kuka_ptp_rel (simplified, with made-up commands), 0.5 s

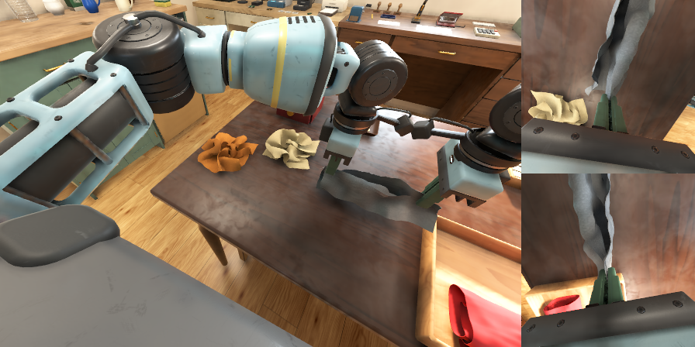R joints 135 37 -98 97 98 -86 -28, 547 -177 96, 2 1 -100, 100 -4 2, 3. L joints 134 11 -98 80 100 -86 -24, 554 9 96, 1 0 -100, -100 4 -1, 2. Torso joints 292. Base. Head 25 50. Camera 218 33 428, 58 27 -77, 42 -91 0

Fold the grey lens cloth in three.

R: PTP_REL {A1 2.29, A2 6.12, A3 1.73, A4 2.46, A5 1.66, A6 -3.86, A7 -1.70}
R: GRIP(0.2)
L: PTP_REL {A1 1.31, A2 -6.92, A3 2.65, A4 -7.21, A5 1.69, A6 -3.52, A7 -1.62}
L: GRIP(1.9)
